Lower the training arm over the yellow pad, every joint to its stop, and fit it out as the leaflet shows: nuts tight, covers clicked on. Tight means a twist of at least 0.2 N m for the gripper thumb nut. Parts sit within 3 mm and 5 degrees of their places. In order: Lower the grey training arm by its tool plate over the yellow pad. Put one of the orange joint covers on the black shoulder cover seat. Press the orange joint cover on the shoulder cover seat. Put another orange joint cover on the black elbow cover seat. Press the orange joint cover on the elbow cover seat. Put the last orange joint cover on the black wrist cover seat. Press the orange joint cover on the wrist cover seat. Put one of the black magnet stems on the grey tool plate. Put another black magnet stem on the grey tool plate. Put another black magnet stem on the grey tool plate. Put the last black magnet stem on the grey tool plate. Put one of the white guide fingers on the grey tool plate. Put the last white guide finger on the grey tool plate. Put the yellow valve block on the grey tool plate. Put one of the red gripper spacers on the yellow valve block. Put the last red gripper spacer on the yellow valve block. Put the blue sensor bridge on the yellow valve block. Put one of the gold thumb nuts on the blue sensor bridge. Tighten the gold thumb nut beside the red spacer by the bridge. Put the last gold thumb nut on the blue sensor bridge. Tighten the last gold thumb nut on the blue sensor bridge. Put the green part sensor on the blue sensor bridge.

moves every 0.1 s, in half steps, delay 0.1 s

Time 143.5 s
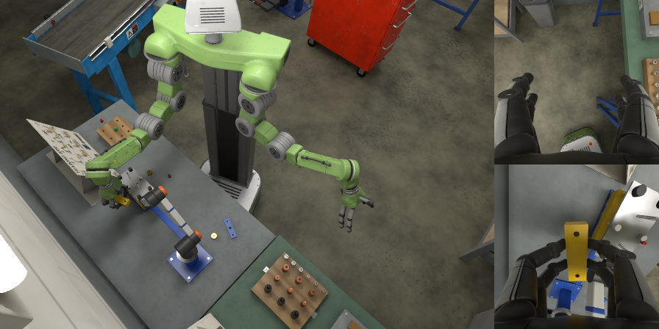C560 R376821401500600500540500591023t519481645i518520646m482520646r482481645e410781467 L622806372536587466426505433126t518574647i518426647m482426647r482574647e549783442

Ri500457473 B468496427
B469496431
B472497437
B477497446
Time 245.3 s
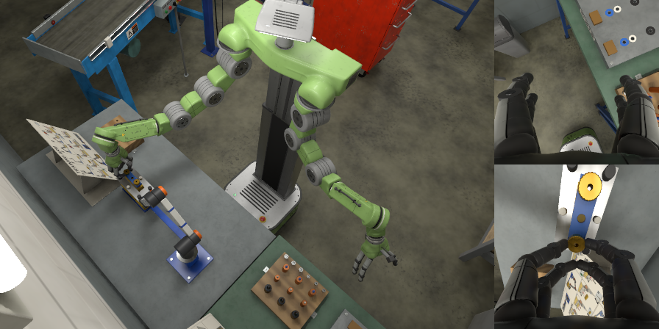C560 R376823434500600500442500419020t518482646i518518646m482506643r482494643e439777475 L633806322523587455407505463126t518574647i518426647m482426647r482574647e588784412

R515498513500610500500
R517498508500610498500
R517498506500602498500
R511498505500564500500
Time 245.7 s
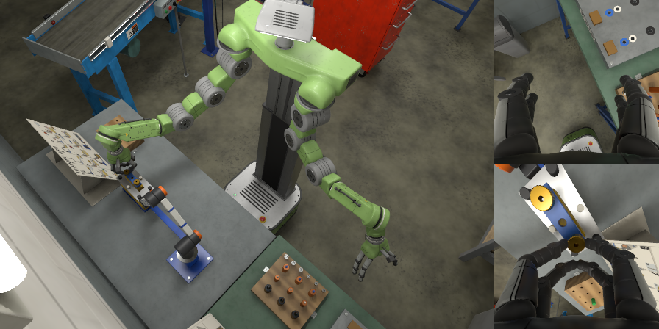C560 R379824435500600500401500487020t518482646i518518646m482506643r482494643e441781476 L633806322523587455407505463126t518574647i518426647m482426647r482574647e588784412

R504498504500524500500
hold
hold
R500498504500498500500t500510496i499485494m500494497r500506497
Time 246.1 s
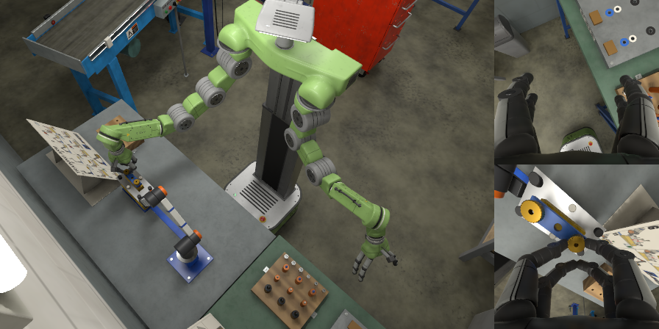C560 R380824436500600500400500507020t518482646i518518646m482506643r482494643e442782476 L633806322523587456407505463126t518574647i518426647m482426647r482574647e588784412

R500498504500496500500t500504499i500495499m500498499r500502499
R500498502498488500500t500499500i500501500m500501500r500499500
R498498502498476500500t500499500i500501500m500501500r500499500
R492500503500440500500t500498500i500501500m500502500r500498500
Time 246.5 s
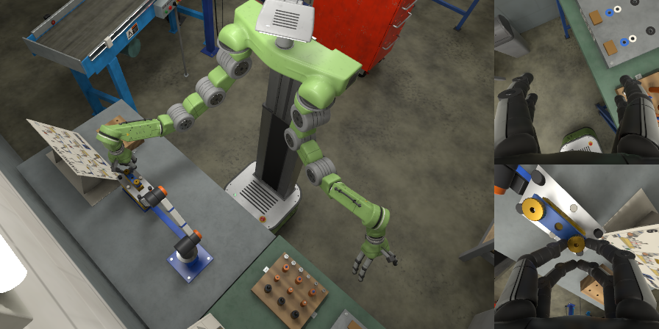C560 R380823435500600500400500500024t518480646i518520647m482507643r482493643e442782476 L633806322523587455407505463126t518574647i518426647m482426647r482574647e588784412

R486500499500404500500t500498500i500501500m500502500r500498500
R485498495500386500500t500495500i500504500m500508501r500492501
R487498493500384502500t500496500m500512503r500488503
R489498489500382502500t500498500m500512503r500488503
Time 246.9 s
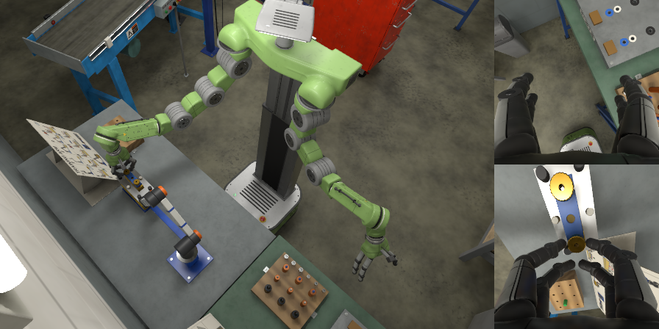C560 R377824435500600500417500444028t518477646i518522647m482510643r482490643e440779476 L633806322523587455407505463126t518574647i518426647m482426647r482574647e588784412

R493498487500382500500i500501500m500509502r500491502
R497498486500384500500m500506501r500494501
R501498486498384500500
R505498485498382500500
